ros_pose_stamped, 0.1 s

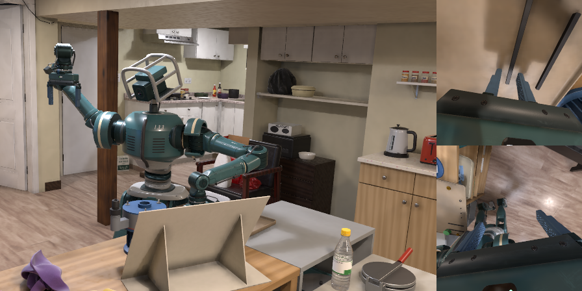R 297 -292 467, 0 0 -100, 0 -100 0, 110. L 410 315 17, 1 -1 -100, 90 -45 1, 32. Base. Camera 1947 684 652, -97 -19 -18, -20 98 5
right_pose: {position: {x: 0.2966, y: -0.2921, z: 0.4671}, orientation: {x: -1.000, y: 0.000, z: 0.000, w: 0.000}}
right_gripper: {position: 0.1100}
left_pose: {position: {x: 0.4098, y: 0.3155, z: 0.0173}, orientation: {x: 0.850, y: 0.526, z: -0.001, w: 0.007}}
left_gripper: {position: 0.0324}
base: {forward: 0.0000, left: 0.0000, turn_left: 0.000}

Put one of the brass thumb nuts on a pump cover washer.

right_pose: {position: {x: 0.2967, y: -0.2920, z: 0.4671}, orientation: {x: -1.000, y: 0.000, z: 0.000, w: 0.000}}
left_pose: {position: {x: 0.4098, y: 0.3155, z: 0.0183}, orientation: {x: 0.850, y: 0.526, z: -0.001, w: 0.007}}
left_gripper: {position: 0.0004}
